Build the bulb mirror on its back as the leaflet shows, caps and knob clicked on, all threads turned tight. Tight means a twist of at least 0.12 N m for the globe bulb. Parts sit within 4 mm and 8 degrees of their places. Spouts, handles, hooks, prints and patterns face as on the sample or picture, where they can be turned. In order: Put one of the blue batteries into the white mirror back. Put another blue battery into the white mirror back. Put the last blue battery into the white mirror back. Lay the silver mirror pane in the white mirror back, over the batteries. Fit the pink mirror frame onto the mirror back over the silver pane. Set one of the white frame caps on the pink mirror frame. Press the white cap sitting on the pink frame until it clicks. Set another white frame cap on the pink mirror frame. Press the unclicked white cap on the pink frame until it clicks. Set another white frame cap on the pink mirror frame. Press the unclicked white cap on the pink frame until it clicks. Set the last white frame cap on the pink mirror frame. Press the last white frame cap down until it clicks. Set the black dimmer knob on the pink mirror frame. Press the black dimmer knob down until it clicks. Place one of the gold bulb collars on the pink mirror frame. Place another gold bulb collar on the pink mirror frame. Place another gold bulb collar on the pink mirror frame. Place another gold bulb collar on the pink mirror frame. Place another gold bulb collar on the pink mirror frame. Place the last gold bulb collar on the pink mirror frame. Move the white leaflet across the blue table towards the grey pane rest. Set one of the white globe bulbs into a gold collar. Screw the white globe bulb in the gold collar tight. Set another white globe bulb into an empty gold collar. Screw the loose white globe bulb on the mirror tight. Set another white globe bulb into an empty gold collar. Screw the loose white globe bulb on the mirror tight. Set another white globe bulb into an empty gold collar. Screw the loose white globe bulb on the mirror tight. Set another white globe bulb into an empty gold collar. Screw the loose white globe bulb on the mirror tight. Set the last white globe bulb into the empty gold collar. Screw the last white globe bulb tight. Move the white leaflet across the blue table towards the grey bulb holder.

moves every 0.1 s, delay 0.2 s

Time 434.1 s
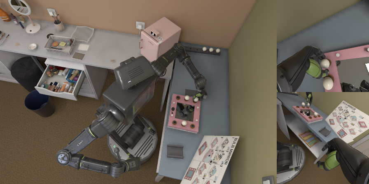C560 R497830310499597526598496519027t515518624i515575626m506543574r490540566l479539559e401785308 L616838428465593490410464475043t515482624i524425625m506424625r490460566l478461560e573775494

L499499501501476500500
L499500500501488500500
hold
hold
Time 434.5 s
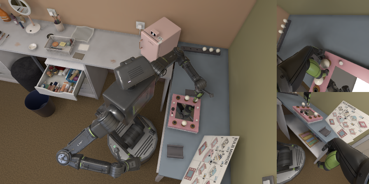C560 R497830310499597526598496519027t515518624i515575626m506543574r490540566l479539559e401785307 L616838428475593475433464434043t515482624i524425625m506424625r490460566l478461560e573782490

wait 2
L501499500499501500500t500494500i500506500m500506500
L501499500499502500500t500498500i500501500m500501500
L501499500500504500500t501492499i500503500m500504499r500500499l501500499
L501500499501508500500t500496500i500505500m500505500r500500501l501500500
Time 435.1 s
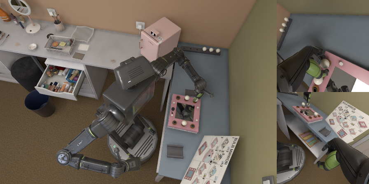C560 R497830310499597526598496519027t515518624i515575626m506543574r490540566l479539559e401785308 L616838428475593474434464434040t515481624i524426625m506426625r490460566l478461560e573782490

L501500499500516500500t500501500i500505500m500505500
L502500499500525500500i500505500m500504500r500500501
L501500497500537501500t500496499i500501499m500501499
L501499496500546500500t500488498i499504499m500504499r500499498l500500498
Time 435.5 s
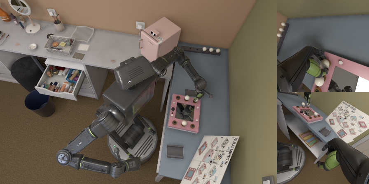C560 R496830310499597526598496519027t515518624i515575626m506543574r490540566l479539559e401785308 L616838428472593478425464444032t515478625i524431625m506431625r490460566l479461559e573780491

L501499495500550500500t501481496i499507498m500506498r500500497
L500499495500551500500t501481496i499509498m500508497r500500497l501500497
L499499496500551500500i499510498m499509497r500500497
L499499496499551500500r500500497l501500497
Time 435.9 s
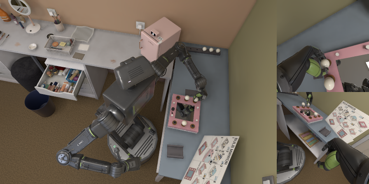C560 R497830310499597526598496519027t515518624i515575626m506543574r490540566l479539559e401785308 L617838427464593500407464499029t515476624i524432625m506432625r490460565l479461558e574770494

L498500496499551500500r500500497
L497500497500551500500r500500497l500500498e505496497
L496500497500551500500m500508497r500500497l500500498
L495500498500552500500
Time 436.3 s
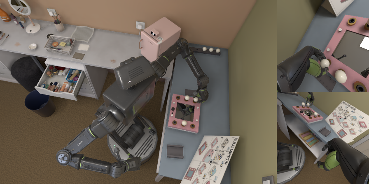C560 R497830310499597526598496519027t515518624i515575626m506543574r490540566l479539559e401785308 L617838427471593522427464558028t516476624i524432625m506433625r490460562l479461555e577762494

L495500499500551500500t501482495r500499498l500499498
L495500499500551500500
L495500500500551500500
L495500502500552500500r499499499l500499499
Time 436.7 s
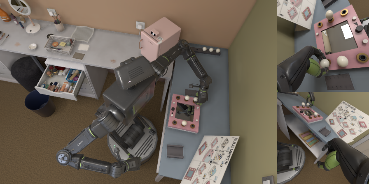C560 R497830310499597526598496519027t515518624i515575626m506543574r490540566l479539559e401785308 L616838426498593536496464593028t515476624i524433625m506433625r490460558l479460553e579766492

L495499502500552500500
L496499503500549501500
L497499502500538501500r500499499l500499499
L498499501500524500500
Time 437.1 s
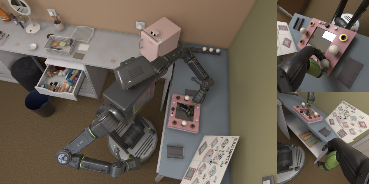C560 R497830310498597526598496519027t515518624i515575626m506543574r490540566l479539559e401785308 L615838426524593527561464570028t515476624i524433625m506433625r490459557l478459551e580772489

L499499501500512500500
hold
hold
L499499500500499500500t501486497i499507498m500506498r500499500
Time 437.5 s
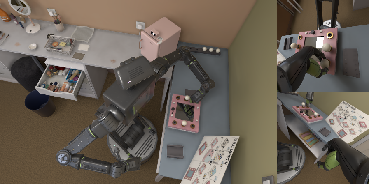C560 R497830310498597526598496519027t515518624i515575626m506543574r490540566l479539559e401785308 L615838427532594515585465540028t515476624i524433625m506433625r490458556l478458551e582774487

L499499500500497500500t500495499i500502499m500502499
L500499499500490500500t500501500i500499500m500499500r500501500
L501499498500480500500t500503500i500497500m500497500r500501500
L501499498500466499500t501504500i500495500m500495500
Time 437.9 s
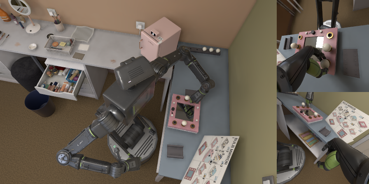C560 R497830310498597526598496519027t515518624i515575626m506543574r490540566l479539559e401785307 L615838427532594515584465541029t514477624i524433625m506433625r490457556l478458550e581774487

L502499497500453499500t501505500i500492500m500493500r500500503l501502502
L503499497500448500500t501503500i500494500r500501504l501502505e495489509
L505499498500447500500t500501500i500497500r500501507l500501504
L505499500500447500500l500501506
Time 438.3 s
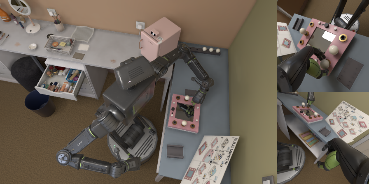C560 R497830310499597526598496519027t515518624i515575626m506543574r490540566l479539559e401785307 L615838426522593529555464575039t515481624i524427625m506427625r490459557l478459551e580771489

L504499500500447500500r500500504
L503500500500447500500l501501504e496488506
L503499500500447500500r500500502e490506507
L504499502500447499500
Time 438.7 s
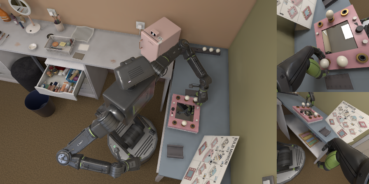C560 R497830310499597526598496519027t515518624i515575626m506543574r490540566l479539559e401786307 L616838427491593535477464590043t515483624i524424625m506424625r490460564l478461558e579763492

L504499503500447499500
L502499503500447500500
L501499503500446500500
L501499503500447500500
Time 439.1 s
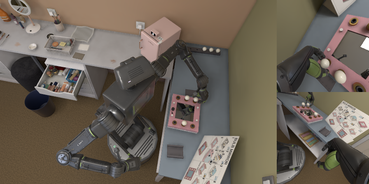C560 R497830310499597526598496519027t515518624i515575626m506543574r490540566l479539559e401785307 L616838427471593521425464555043t515483624i524424625m506424625r490460566l479461560e575767495

L500500503500447500500
L499500503500447500500e499521491
L499499503500449500500e502517490
L499499502500461500500
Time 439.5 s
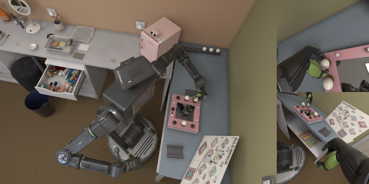C560 R497830310499597526598496519027t515518624i515575626m506543574r490540566l479539559e401785307 L616838428464593493408464484043t515483624i524424625m506424625r490460566l479461560e572777493

L499499501501476500500
L499500500501488500500
hold
hold
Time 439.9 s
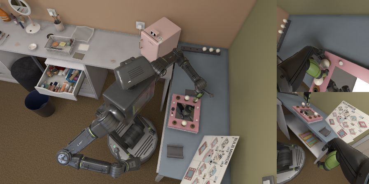C560 R497830310499597526598496519027t515518624i515575626m506543574r490540566l479539559e401785307 L616838428475593475433464435043t515483624i524424625m506424625r490460566l479461560e572784490

L500499500
Lt500494500i500506500m500505500
L500499500500501500500t500488500i500512500m500511500
L501500500500503500500t500488500i500511500m500511500
L501500500500505500500t501495499i499501499m500501499l500500499
L501500499500507500500t502485496i499504498m500503498r500500498l500500498
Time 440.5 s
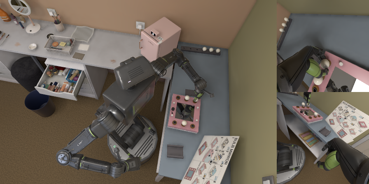C560 R497830310499597526598496519027t515518624i515575626m506543574r490540566l479539559e401785307 L616838428475593475434464434033t515478624i524430625m506429625r490460566l479461560e572784490

L501500499500515500500t503475492i498509497m500507496r500500497l500500497
L502500499500524500500t502474491i499511497m500509496l501500497
L503500498500533500500t502473491i498514496m500512496r500500497
L503500497500539500500t501474492r500500497l501499497
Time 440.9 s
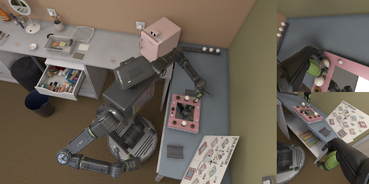C560 R496830310499597526598496519027t515518624i515575626m506543574r490540566l479539559e401785307 L616838428472593477428464441029t515476624i524431625m506431625r490460564l479461558e572782491

L502500497500541500500
L501500497500542500500i499513497r500500497l500500498
L501500497500542500500l500500498
L500500497500540500500r500499497
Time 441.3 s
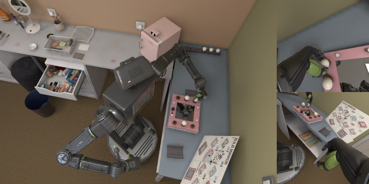C560 R496830310499597526598496519027t515518624i515575626m506543574r490540566l479539559e401785307 L616838427464593496407464490028t515475624i523432625m506432624r490460560l479460554e573774494

L500500497499532500500
L500500498499524500500t502473491l500499499
L500500498500521500500i498512497r499499499
L499500498500520500500
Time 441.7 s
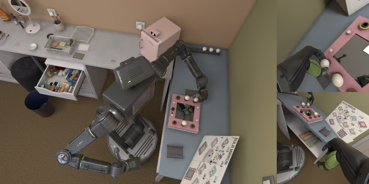C560 R496830310499597526598496519027t515518624i515575626m506543574r490540566l479539559e401785307 L616838427468593516417464542028t515475624i524433625m506432624r491459557l479460552e575767494

L499500498500520500500
L499500499500520500500m500510496r500499499l500499499
L499500499500520500500
L498500498500520500500
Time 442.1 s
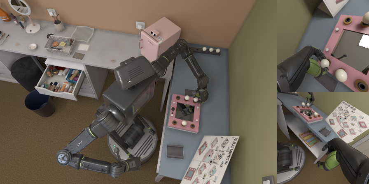C560 R496830310499597526598496519027t515518624i515575626m506543574r490540566l479539559e401785307 L616838427473593524431464563028t515475624i524433625m506432624r490458557l479459552e577764494

L498500498500520500500
L498500499499520500500
L498500499499515500500t499473491m500510497r500499500
L498500499500510501500
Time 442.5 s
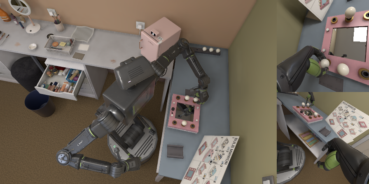C560 R497830310499597526598496519027t515518624i515575626m506543574r490540566l479539559e401785307 L616838426483593532456464582028t517475624i524432625m506433624r490458556l478458551e578762493

L499500499500507501500
L499500499500507500500
L500499500500499500500
Lt496473491
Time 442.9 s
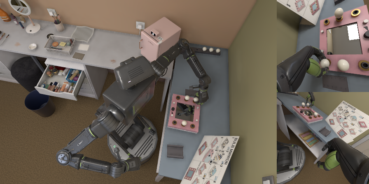C560 R497830310499597526598496519027t515518624i515575626m506543574r490540566l479539559e401785307 L616838426489594534471465589028t518475624i524432625m506433625r490457556l478458551e579763493

hold
hold
hold
Lt497482495i499508498m500506498
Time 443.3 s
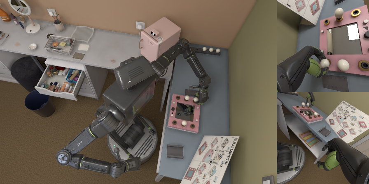C560 R497830310499597526598496519027t515518624i515575626m506543574r490540566l479539559e401785307 L616838426488594533469465588030t518476624i524431625m506432625r490457556l478458551e579762493

Lt499496499i500502499m500502499
Lt500502500i500499500m500499500
Lt500503500i500497500m500497500
Lt499506500i500494500m500493500r500501501l500500501
Lt498510500i500490500m500488500r500502503l500501504
Lt498507500i500493500m500492500r500501503l501503504
Lt498503500m500497500r500502506l501502505
L500499499r500500504l500500503
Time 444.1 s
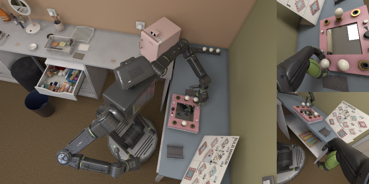C560 R497830310499597526598496519027t515518624i515575626m506543574r490540566l479539559e401785307 L616838426488594533470465588047t517484624i524423625m506422625r490458558l478459553e579762493

Lr500500504l500500503
Lr500500502
Lr500500502l500500502
L500497500r500500502
L500491500l501500501e498499502
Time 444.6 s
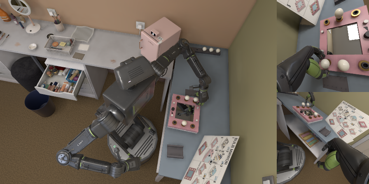C560 R497830310499597526598496519027t515518624i515575626m506543574r490540566l479539559e401785307 L616838426488594533470465589049t515485624i524421625m506421625r490459563l478461558e579763493

L502484501500499499500r500501501e493508504
L508478507499495499500e485521507
L516475514497491497500e480526508
L526476525496487495500e478526508
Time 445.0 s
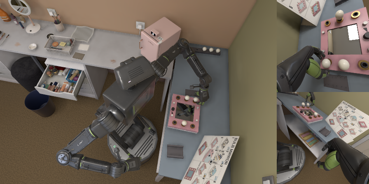C560 R497830310499597526598496519027t515518624i515575626m506543574r490540566l479539559e401785307 L617835426489594533469465588049t515485624i524421625m506421625r490459566l479461559e577763494

L532479533495483493500e477524507
L533484538496480492500
L532489541497480491500
L531492542498480491500
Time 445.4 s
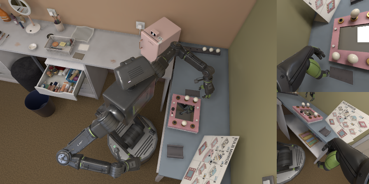C560 R497830310499597526598496519027t515518624i515575626m506543574r490540566l479539559e401785307 L625826434489596527454472584049t515485624i524421625m506421625r490460566l479461559e567775497

L531493542499479490500
L530494542500479490500
L530495542501478489500
L530495541502478489500
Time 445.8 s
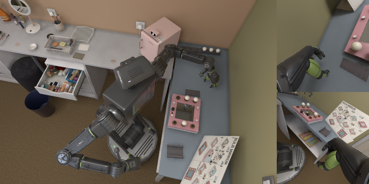C560 R497830310499597526598496519027t515518624i515575626m506543574r490540566l479539559e401785307 L640821455496598519425485564049t515485624i524421625m506421625r490460566l479461559e560782498

L531497541502479489500e500502499
L531498541503479490500e504499499
L531499541504479490500e507499497
L531500541505480490500e510499495
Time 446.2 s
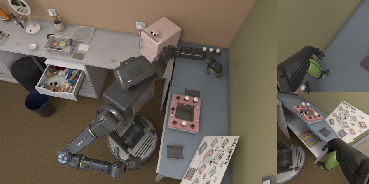C560 R497830310499597526598496519027t515518624i515575626m506543574r490540566l479539559e401785307 L653820474504598520407497536049t515485624i524421625m506421625r490460566l479461559e558785497

L531501540505481490500e513498494
L532501540505481490500e518497492
L532501539506482490500e520495491
L531500537506483490500e523493489
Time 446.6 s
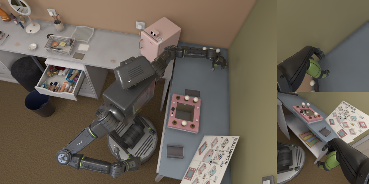C560 R497830310499597526598496519027t515518624i515575626m506543574r490540566l479539559e401785307 L665821494510596527401508505049t515485624i524421625m506421625r490460566l479461559e562784496

L530499536506483491500
L527496532506484492500
L521494526506486494500
L513496516505491496500
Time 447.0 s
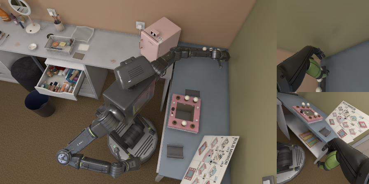C560 R497830310499597526598496519027t515518624i515575626m506543574r490540566l479539559e401785307 L678822512512592538404521479049t515485624i524421625m506421625r490460566l479461559e572781491

L507499507503495497500
hold
hold
L500498499501500500500
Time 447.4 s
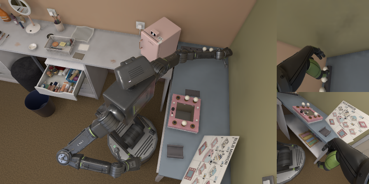C560 R497830310498597526598496519027t515518624i515575626m506543574r490540566l479539559e401785307 L684822521511589545410528467049t515485624i524421625m506421625r490460566l479461559e580781485

hold
hold
hold
hold
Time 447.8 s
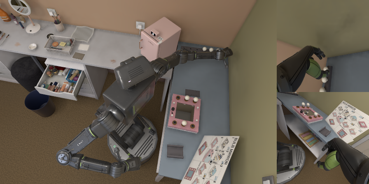C560 R497830310499597526598496519027t515518624i515575626m506543574r490540566l479539559e401785308 L684822521511588545410529466049t515485624i524421625m506421625r490460566l479461559e581781484

L498498499
L498497499
hold
hold
hold
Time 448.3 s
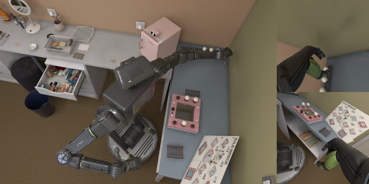C560 R497830310498597526598496519027t515518624i515575626m506543574r490540566l479539559e401785307 L684822521511588546410528466049t515485624i524421625m506421625r490460566l479461559e580781485

B498504501
B493516503
B486530506
B481541509
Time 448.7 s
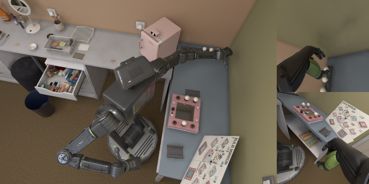C560 R497831311499596526598496520027t515518624i515575626m506543574r490540566l479539559e401785308 L684821522511588546410529466049t515485624i524421625m506421625r490460566l479461559e580781485

B479546510
B479545510
B483537508
B489525505
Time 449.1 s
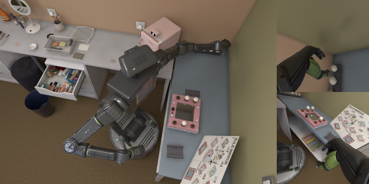C560 R503830328498597526597496522027t515518624i515575626m506543574r490540566l479539559e408785323 L685821543510588546411529464049t515485624i524421625m506421625r490460566l479461559e582781504

B495510502
hold
hold
hold
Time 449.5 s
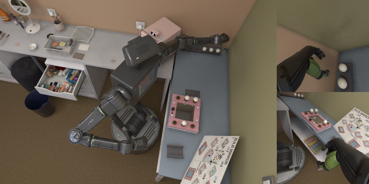C560 R507830342497597525597496524027t515518624i515575626m506543574r490540566l479539559e412785335 L685822560509589546412528463049t515485624i524421625m506421625r490460566l479461559e583781519

hold
hold
L500500501
hold
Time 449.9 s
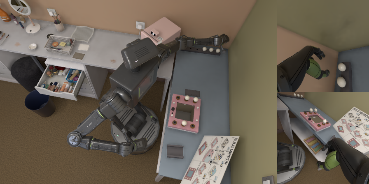C560 R507830340497597526597496523027t515518624i515575626m506543574r490540566l479539559e411785334 L685821558509588546412528463049t515485624i524421625m506421625r490460566l479461559e583781518

hold
hold
L499499499
R500504500e500505500 L500505500e500505500
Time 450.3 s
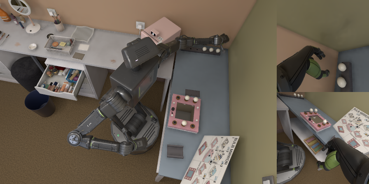C560 R507830341497597526597496523027t515518624i515575626m506543574r490540566l479539559e411785334 L685821558509588546412529463049t515485624i524421625m506421625r490460566l479461559e583781518

R500513500e500513500 L500513500e500513500
R500521499e500520500 L499520499e500520499
R499523499e500521500 L499522499e500522499
R499522499e500521500 L500521499e500522499
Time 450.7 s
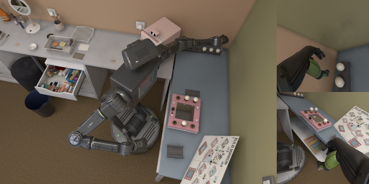C560 R507834341497597526597496523027t515518624i515575626m506543574r490540566l479539559e411788334 L685826559509588546412529463049t515485624i524421625m506421625r490460566l479461559e583783518

R500519499e500521500 L500517499e500521500
R500511499e500516499 L500510499e500515501
hold
hold
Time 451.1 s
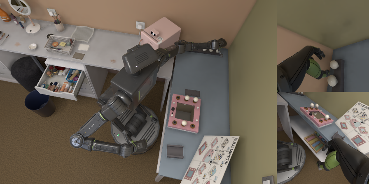C560 R507843341497597526597496523027t515518624i515575626m506543574r490540566l479539559e412797334 L685835558509588546412528463049t515485624i524421625m506421625r490460566l479461559e583793518

hold
hold
hold
L502503501500500498500
